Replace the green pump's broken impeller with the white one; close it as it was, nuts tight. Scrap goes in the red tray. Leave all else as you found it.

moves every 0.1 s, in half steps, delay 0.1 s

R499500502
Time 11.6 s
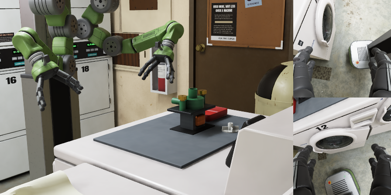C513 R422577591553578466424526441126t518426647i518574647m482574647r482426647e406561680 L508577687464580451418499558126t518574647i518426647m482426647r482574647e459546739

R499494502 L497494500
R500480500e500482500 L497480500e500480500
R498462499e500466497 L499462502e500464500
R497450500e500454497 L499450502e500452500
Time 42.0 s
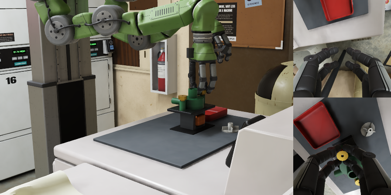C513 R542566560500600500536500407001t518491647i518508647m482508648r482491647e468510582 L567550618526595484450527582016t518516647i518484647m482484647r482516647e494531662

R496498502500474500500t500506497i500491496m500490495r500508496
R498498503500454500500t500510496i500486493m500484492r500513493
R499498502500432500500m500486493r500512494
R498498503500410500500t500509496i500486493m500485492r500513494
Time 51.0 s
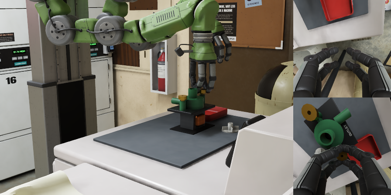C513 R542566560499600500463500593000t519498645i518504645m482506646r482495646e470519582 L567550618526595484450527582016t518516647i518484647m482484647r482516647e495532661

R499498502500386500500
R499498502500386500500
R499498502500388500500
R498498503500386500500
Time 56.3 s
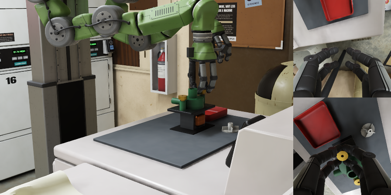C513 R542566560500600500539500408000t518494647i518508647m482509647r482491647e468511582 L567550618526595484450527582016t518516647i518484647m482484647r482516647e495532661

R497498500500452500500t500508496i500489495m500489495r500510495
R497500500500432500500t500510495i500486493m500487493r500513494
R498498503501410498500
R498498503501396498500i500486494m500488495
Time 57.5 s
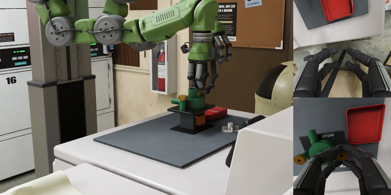C513 R542566560500600501567500574000t519498645i518505646m482505646r482494646e469518582 L567550618526595484450527582016t518516647i518484647m482484647r482516647e495532661

R497498500500386500500
R497498500500386500500m500485492
R497498500500386500500t499510495
R497498500500386500500
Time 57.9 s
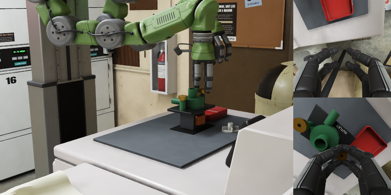C513 R542566560500600500492499600000t519498646i518504646m482505646r482494646e470522581 L567550618526595484450527582016t518516647i518484647m482484647r482516647e495532661

R497498500500386500500
R499498502500386500500
R499498502500388500500
R499498502498386499500e502504501
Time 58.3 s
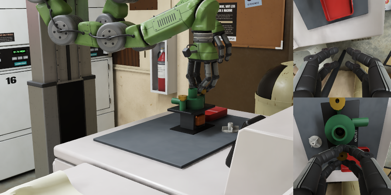C513 R542565560499600500422499562000t519498646i518505646m482505646r482494646e471524581 L567550618526595484450527582016t518516647i518484647m482484647r482516647e495532661

R499498502501386498500m500484492
R498498503500386500500
R498498503500388500500
R499498502500394500500m500485492
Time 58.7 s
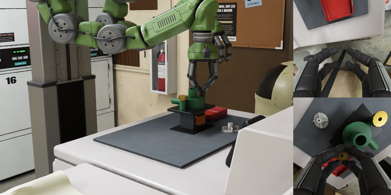C513 R542565560499600499401499486000t519499645i518505647m482505646r482494646e472526581 L567550618526595484450527582016t518516647i518484647m482484647r482516647e495532661

R498498503501432498500
R496498502501472498500m500484492
hold
Rt499508496
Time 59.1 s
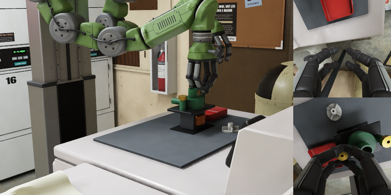C513 R542565560500600500415500447000t519499645i518506647m482505646r482494646e472528581 L567550618526595484450527582016t518516647i518484647m482484647r482516647e495532661

Rm500485493r500515493
R498496503t499503498i500489494m500490495r500510495
R498492503t499493500i500500498m500501499r500499499
R498484503t499487501i500508499m500508500r500492500
R498478503498506499500t499486502i500510501m500509501r500492501
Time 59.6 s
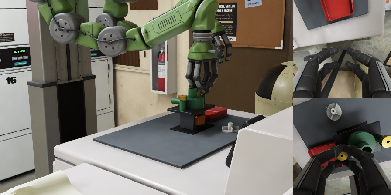C513 R542565560500600500415500448000t519496645i518506646m482507646r482493646e472528581 L567550618526595484450527582016t518516647i518484647m482484647r482516647e495532661

R496478502498528499500t500489502i500510501m500508501r500493501
R494490501500556500500t500496501i500505501
R498496499502588501500t500501500i500501500m500501500r500499500
R498498499500610500500
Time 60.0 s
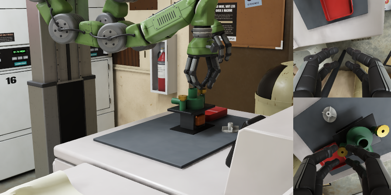C513 R542562561500600500404500473016t518484647i518516647m482515647r482485647e472525581 L567550619526595484450527582016t518516647i518484647m482484647r482516647e495532661

R497498498500618500500
R496498499500620500500
R497498500500620500500
R496498502500620500500
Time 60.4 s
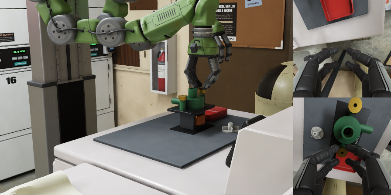C513 R542562560499600500416500554013t518486647i518515647m482515647r482486647e471520581 L567550618526595484450527582016t518516647i518484647m482484647r482516647e495532661

R496498502500620500500
R497498500500622500500
R497500498500622500500
R497498498500620500500
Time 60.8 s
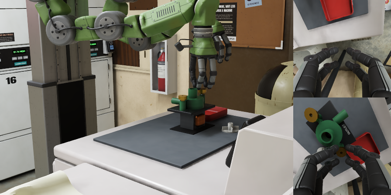C513 R542562561499600500487500599013t518486647i518515647m482515647r482486647e470515582 L567550618526595484450527582016t518516647i518484647m482484647r482516647e495532661

R497498500500620500500
R496498502500620500500
R496498502500620500500e497486500
R497498500500622500500e500498500
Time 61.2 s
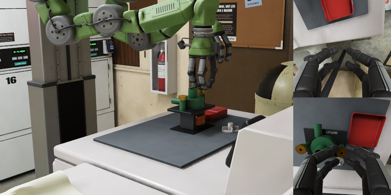C513 R542562561499600501567500574013t518486647i518515647m482515647r482486647e469510582 L567550618526595484450527582016t518516647i518484647m482484647r482516647e495532661

R497498500500622500500e501502498
R496500499500620500500e501504498
R496502499498620499500e500504500
R497508500498618499500e500506500
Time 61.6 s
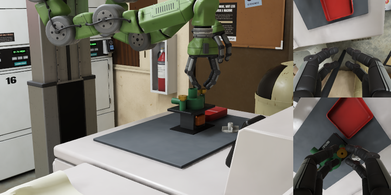C513 R542562561500600501600500497013t518486647i518515647m482515647r482486647e469510582 L567550618526595484450527582016t518516647i518484647m482484647r482516647e495532661

R497512500500598500500e500502500
R497518500501572498500e501508498
R498510499501540498500e501508498
R497504500500514500500
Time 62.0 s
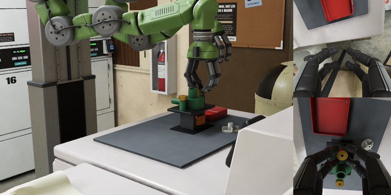C513 R542565561500600500579500438013t518486647i518515647m482515647r482486647e468511582 L567550618526595484450527582016t518516647i518484647m482484647r482516647e495532661

hold
hold
Rt500505500i500495500m500494500r500505500
R496498499500498500500
R496498499500496500500t500505500i500495500m500494500r500505500
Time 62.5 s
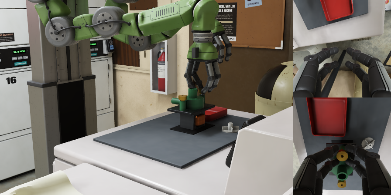C513 R542565561500600500577500436012t518487647i518514647m482514647r482486647e468511582 L567550618526595484450527582016t518516647i518484647m482484647r482516647e495532661

R497498500498494499500t500505500i500495500m500499499r500505500
R496498502498492499500t500505500i500495500r500505500
R496498502500488500500i500495500r500501500
R497498500500482500500t500502498i500496498m500494498r500505498
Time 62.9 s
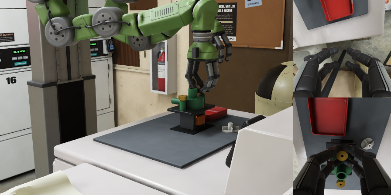C513 R542565560500600500579499439000t518493647i518509647m482510647r482491647e468512582 L567550618526595484450527582016t518516647i518484647m482484647r482516647e495532661

R497498500500472500500t500504497i500494496m500491497r500507496
R497500500500452500500t500505497i500492496m500490497r500509496
R497498500500432500500i500493497
R496498502500416500500
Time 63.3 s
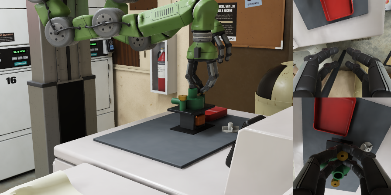C513 R542565560500600500591500458000t519495646i518507646m482507646r482494646e468513582 L567550618526595484450527582016t518516647i518484647m482484647r482516647e495532661

R496498502500406500500
R496498502500400500500
R496498502500398500500
R496498502502398501500
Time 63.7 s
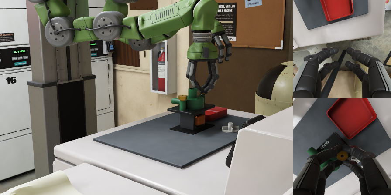C513 R542565560500600500598500521000t519495646i518507646m482507646r482494646e469516582 L567550618526595484450527582016t518516647i518484647m482484647r482516647e495532661

R496498502502398501500
R496498502500398500500
R496498502500398500500
R496498502500398500500
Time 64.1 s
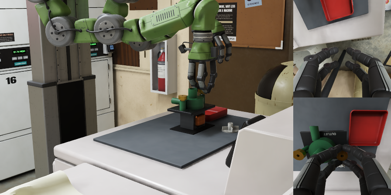C513 R542565560500600500558500581000t519495646i518507646m482507646r482494646e469518582 L567550618526595484450527582016t518516647i518484647m482484647r482516647e495532661

R497498500500398500500
R497498500500398500500
R497498500500398500500
R497498500500400500500
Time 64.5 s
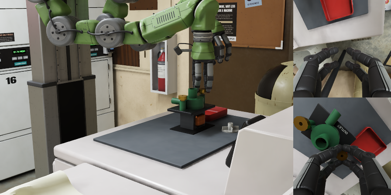C513 R542565560499600500489500599000t519495646i518507646m482507646r482494646e470521582 L567550618526595484450527582016t518516647i518484647m482484647r482516647e495532661

R497498500500400500500
R496498502500398500500
R496498502500402500500
R497496500501424498500
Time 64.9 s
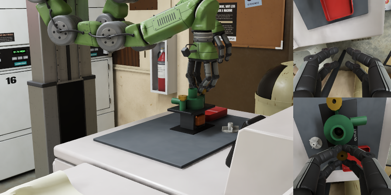C513 R542565560499600500426499567000t519494646i518507646m482507646r482494646e471524581 L567550618526595484450527582016t518516647i518484647m482484647r482516647e495532661

R497494500501448498500e501496498
R497492500500460500500
R496488502500462500500t500504499i500494498m500494498r500505498
R496484502500464500500i500495498m500495498
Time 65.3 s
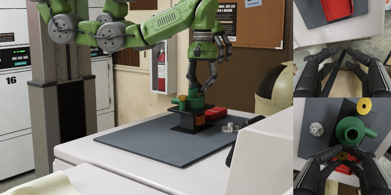C513 R542564560499600500404499528000t519495646i518507646m482507646r482494646e471524581 L567550618526595484450527582016t518516647i518484647m482484647r482516647e495532661

R496478499498468499500
R497476498500474500500
R496480499500482500500
R497486500
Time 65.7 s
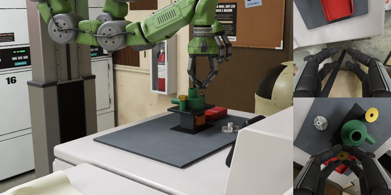C513 R542561560499600500400499505000t519495647i518507646m482507646r482494646e472523581 L567550618526595484450527582016t518516647i518484647m482484647r482516647e495532661

hold
hold
hold
R484502508500522500500
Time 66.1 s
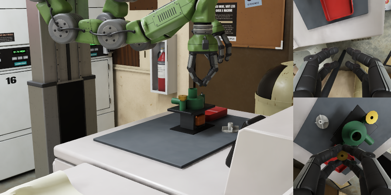C513 R542559561500600500400500501000t519495647i518507646m482507646r482494646e472522581 L567550618526595484450527582016t518516647i518484647m482484647r482516647e495532661

R471506516500548500500
R458518524500574500500
R452526529500590500500
R448536531500598500500i500495498r500504498
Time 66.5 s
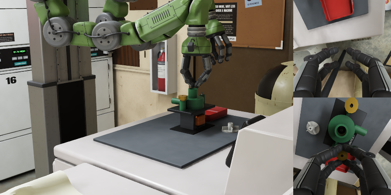C513 R536562564500600500408500539000t519495647i518507646m482507646r482494646e467523583 L567550618526595484450527582016t518516647i518484647m482484647r482516647e495532661

R451538531500602500500
R452542529502602501500t499503499r500504499
R453544528502602501500m500496499
R453544528502602501500
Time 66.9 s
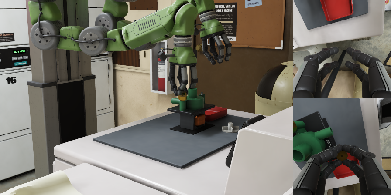C513 R526571570500600500458500591000t519494647i518507646m482507646r482493646e455527588 L567550618526595484450527582016t518516647i518484647m482484647r482516647e495532661

R455544529500602500500
R456548527500602500500m500495498
R460550525500598500500
R466548520502582501500
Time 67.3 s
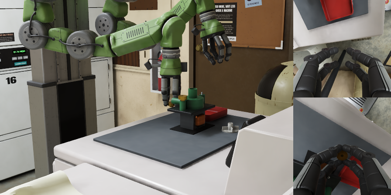C513 R517581576500600500529500596000t519494647i518507646m482507647r482494647e444531592 L567550618526595484450527582016t518516647i518484647m482484647r482516647e495532661

R474546516502562501500
R484540508500534500500
R493532503500512500500
R497516500
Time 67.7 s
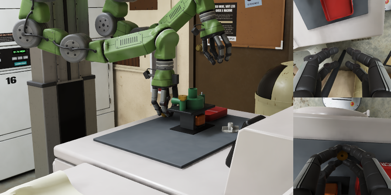C513 R513590579500600500562500578000t519494647i518507646m482507647r482494647e438534594 L567550618526595484450527582016t518516647i518484647m482484647r482516647e495532661

hold
R497502500
hold
Ri500496498
Rt500499499i500499499m500499499r500500499
Rt500493500i500506500m500506500r500494500
Rt500488500i500510500m500511500r500489500
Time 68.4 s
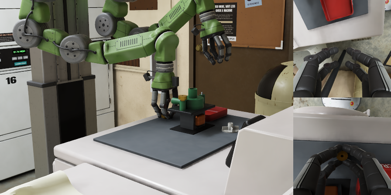C513 R513591579500600501563500578000t519494647i518507646m482507646r482493647e438535594 L567550618526595484450527582016t518516647i518484647m482484647r482516647e495532661

Rt500488500i500511500m500511500r500489500
Rm500508500r500491500
Rt500496500i500503500r500495500
Rt500499500m500501500r500499500
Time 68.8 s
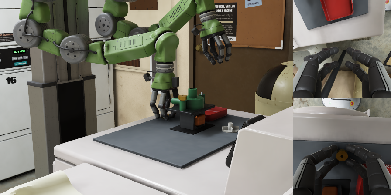C513 R513591579500600501563500578020t519482646i518517646m482517646r482483646e438535594 L567550618526595484450527582016t518516647i518484647m482484647r482516647e495532661

Rt500501500
R497500500
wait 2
R497496500
R498474499500504500500r500500501
R500448497500512500500
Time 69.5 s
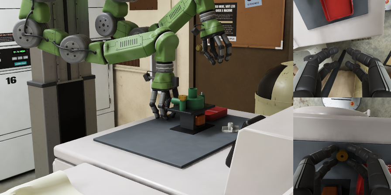C513 R513591579500600501563500578020t519482646i518518646m482518646r482482646e438535594 L567550618526595484450527582016t518516647i518484647m482484647r482516647e495532661

R502424487500544500500
R506412475500580500500e518458488
R511414461500602500500e527466483
R515422449500606500500e534470477
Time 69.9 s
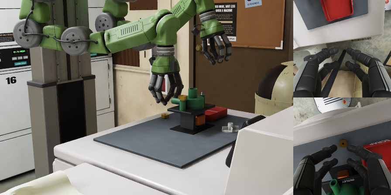C513 R514575575500600500588500548020t519482646i518518646m482518646r482482647e440528592 L567550618526595484450527582016t518516647i518484647m482484647r482516647e495532661

R516432437500608500500
R519440430500610500500e535450469 Le500502500
R519448425500610500500
R522456422500610500500e540456462 Le501502498
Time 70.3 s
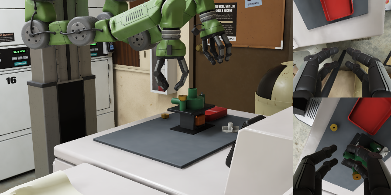C513 R519562562500600500596500472020t519482646i518518646m482518646r482482647e447519587 L567550618526595484450527582016t518516647i518484647m482484647r482516647e495532661

R521466419498608499500e540466458 Le501504498
R521478419498602499500
R517496436498584499500
R510510455498562499500
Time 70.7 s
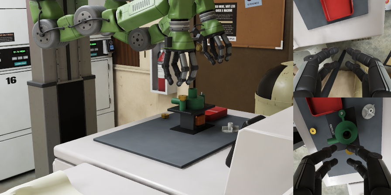C513 R524556545500600501551500414020t519482646i518518646m482518646r482482647e455510578 L567550618526595484450527582016t518516647i518484647m482484647r482516647e495532661

R502510480498534499500
R498504496498512499500
hold
hold
